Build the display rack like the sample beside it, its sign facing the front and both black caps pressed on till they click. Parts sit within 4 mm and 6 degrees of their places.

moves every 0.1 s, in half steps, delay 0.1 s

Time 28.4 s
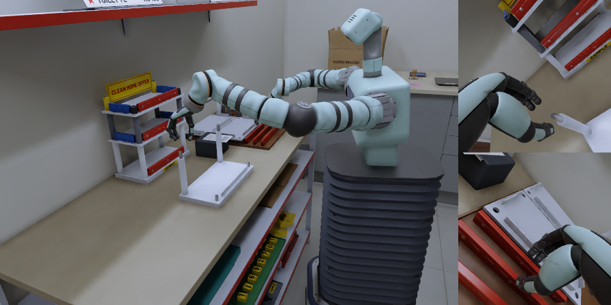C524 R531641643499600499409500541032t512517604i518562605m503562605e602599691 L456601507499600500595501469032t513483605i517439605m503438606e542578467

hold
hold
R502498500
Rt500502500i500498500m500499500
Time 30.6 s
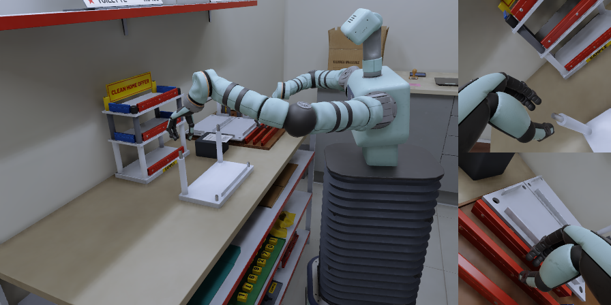C524 R532645644500600500409500542018t512524604i518554605m503555605e603600691 L456601507499600500595501469032t513483605i517439605m503438606e542578467

hold
hold
R504512499
R504528499500502500500
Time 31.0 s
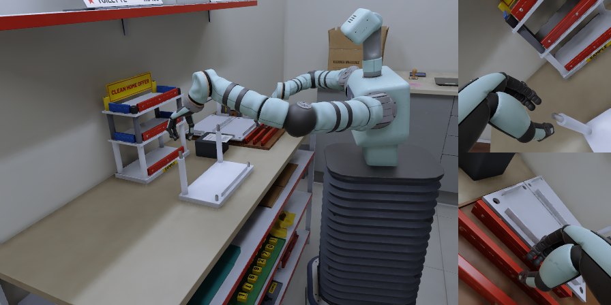C524 R532645644500600500409500542018t513524604i518554605m503555605e603601691 L456601507499600500595501469032t513483605i517439605m503438606e542578467

R504528499
R504520499
R502512500
R502502500
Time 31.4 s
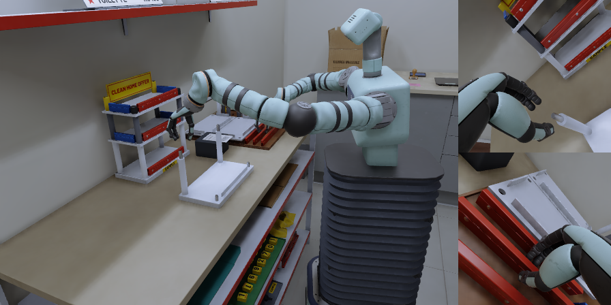C524 R532651644500600500410500543018t513524604i518554605m503555605e603604690 L456601507499600500595501469032t513483605i517439605m503438606e542578467

hold
hold
Rt500502500i500498500m500498500
Rt500505500i500495500m500496500
Rm500496500
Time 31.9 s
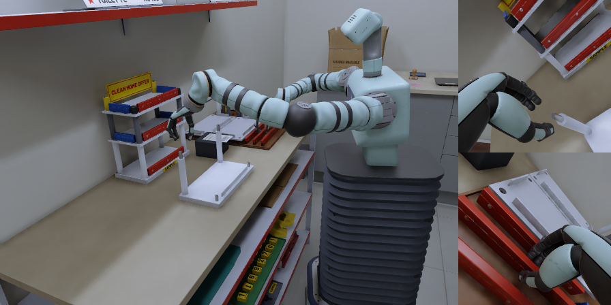C524 R532651644500600500410500543017t513525604i518554605m503554605e603605690 L456601507499600500595501469032t513483605i517439605m503438606e542578467

Rt500504500i500495500m500496500
Rt500504500i500495500m500496500
Rt500504500i500495500m500496500
Rt500499500i500500499m500495500
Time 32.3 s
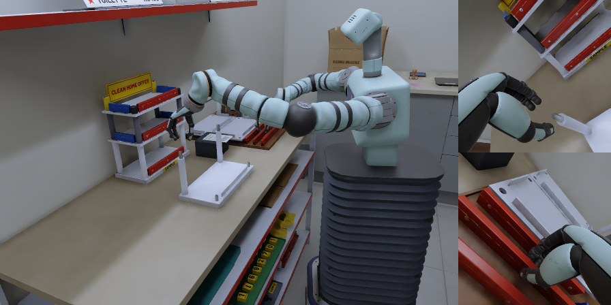C524 R532651644500600500410500543008t513529605i518549606m503549605e603605690 L456601507499600500595501469032t513483605i517439605m503438606e542578467

Rt500503499i500497499m500500499
Rt501508497i499495498m500499499
Rt501510497
R502494500i499494498m500498499
